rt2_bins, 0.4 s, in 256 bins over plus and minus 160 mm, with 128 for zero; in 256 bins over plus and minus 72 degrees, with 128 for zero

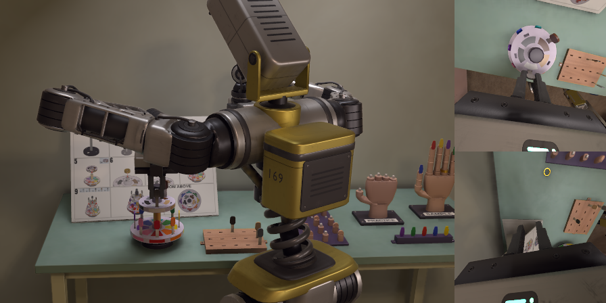R 500 -260 232, 0 0 -100, -98 20 0, 24. L 387 105 165, 15 -9 -98, -50 -87 0, 16. Base. Camera -931 851 774, 76 -57 -31, -59 -81 3

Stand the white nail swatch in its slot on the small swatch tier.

0 128 128 128 128 128 128 200 128 128 125 128 128 128 223 128 128 128
